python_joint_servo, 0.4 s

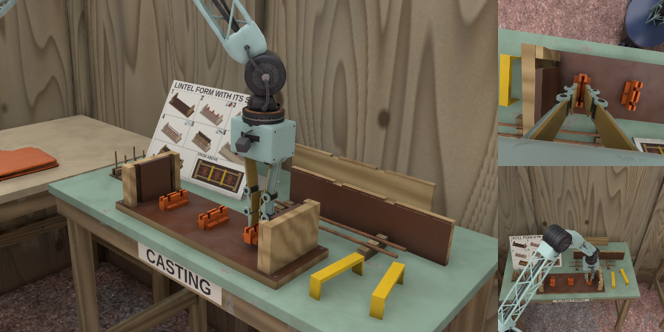R joints 48 43 102 0 35 -47, 555 -580 928, 0 0 -100, 0 100 0, 18. Torso joints 153. Base. Camera -268 -1282 1462, 70 63 -35, 67 -74 2
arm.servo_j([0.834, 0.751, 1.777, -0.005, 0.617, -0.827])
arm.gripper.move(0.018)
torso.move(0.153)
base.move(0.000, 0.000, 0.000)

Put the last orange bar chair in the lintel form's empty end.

arm.servo_j([0.833, 0.765, 1.781, -0.006, 0.601, -0.825])
arm.gripper.move(0.010)
